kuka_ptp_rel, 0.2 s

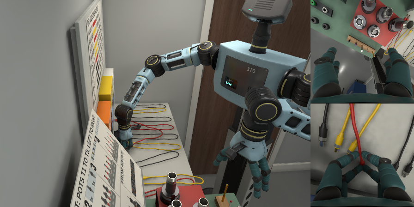R joints 59 51 -94 73 79 -59 -58, 476 -349 826, -2 0 -100, 13 99 0, 3, tips 19 -14 131, 19 5 132, -19 7 129, -19 -6 129. L joints 80 56 -63 102 -92 109 -46, 471 270 1175, 0 0 -100, 0 -100 0, 112, tips 19 66 131, 19 -66 131, -19 -66 131, -19 66 131. Torso joints 825. Base. Camera 952 484 1646, -54 -68 -49, -80 60 5

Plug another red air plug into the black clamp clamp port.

R: PTP_REL {A1 -0.89, A2 -1.33, A3 0.18, A4 -2.29, A5 0.29, A6 0.74, A7 -0.98}
R: GRIP(0.0)
R: SET_thumb({thumb_x 0.0, thumb_y -5.7, thumb_z 0.5})
R: SET_index({index_x 0.0, index_y 10.0, index_z 2.1})
R: SET_middle({middle_x 0.0, middle_y 5.5, middle_z 0.4})
R: SET_ring({ring_x 0.0, ring_y -6.5, ring_z 0.8})
L: PTP_REL {A1 0.05, A2 -0.34, A3 -0.11, A4 -0.39, A5 -0.14, A6 0.03, A7 -0.07}
